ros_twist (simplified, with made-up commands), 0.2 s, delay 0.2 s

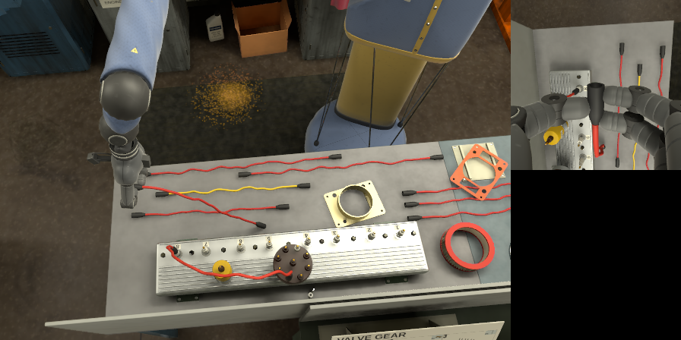R 948 -537 379, 17 -10 -98, -93 -34 -13, 9, tips 0 -17 157, 15 15 159, -15 14 159. Base. Camera 1197 -87 1350, -38 -17 -91, -35 94 -3

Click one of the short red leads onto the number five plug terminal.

twist: {linear: {x: -0.071, y: 0.071, z: 0.166}, angular: {x: -0.05, y: -0.09, z: -0.04}}
gripper: {position: 0.000}
thumb: {thumb_x: 0.000, thumb_y: 0.000, thumb_z: 0.000}
index: {index_x: 0.000, index_y: 0.000, index_z: 0.000}
middle: {middle_x: 0.000, middle_y: 0.000, middle_z: 0.000}
cmd_vel: {linear: {x: 0.000, y: 0.000}, angular: {z: 0.00}}
